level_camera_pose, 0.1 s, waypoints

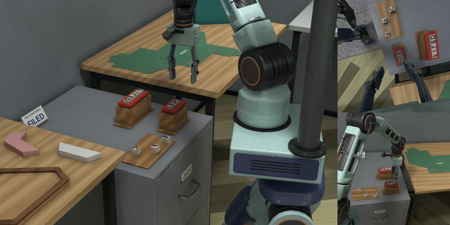R 50 778 1785, 1 100 0, -89 1 46, 68. Base. Camera 1694, 0 46 89, 100 0 0
R513695696501600500411501546068 B500500500

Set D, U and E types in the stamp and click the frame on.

done
